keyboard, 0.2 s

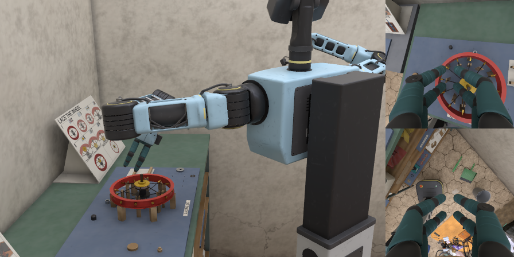R 402 350 1557, 0 100 0, 80 0 59, 13, tips 19 -14 131, 19 15 131, -19 15 131, -19 -14 131. L -205 496 1216, -46 86 -20, -8 18 98, 13, tips 18 14 131, 19 -14 131, -19 -15 131, -19 14 131. Base. Camera 683, -1 30 95, 100 2 0

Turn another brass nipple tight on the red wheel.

L> a7 w14 i9 q18 j2 x1
